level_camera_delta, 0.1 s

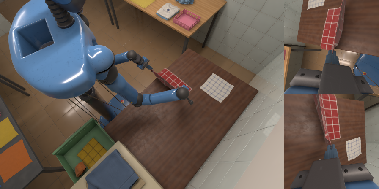R 214 1007 487, 15 86 49, 63 -47 63, 2. L -15 1023 721, 59 81 2, -62 47 -63, 2. Base. Camera 1232, -8 90 42, 100 8 0

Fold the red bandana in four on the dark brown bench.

R488518488498500503498 L487518488497501501499 B500500500
